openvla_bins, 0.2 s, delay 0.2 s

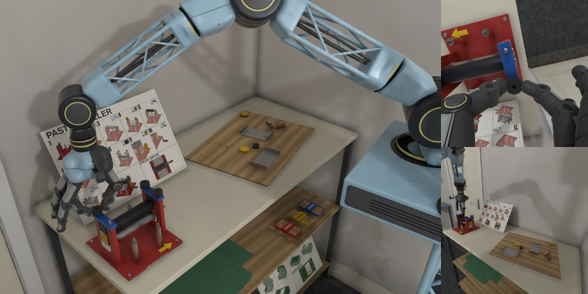R -319 151 1075, 1 87 49, -86 26 -45, 20, tips 0 -23 175, 30 95 176, 0 20 178, -30 95 176. Camera 1707, -1 -85 -52

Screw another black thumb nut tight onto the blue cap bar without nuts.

128 128 128 128 187 164 8 128 128 128 128 128 128 128 128 128 128 128 128
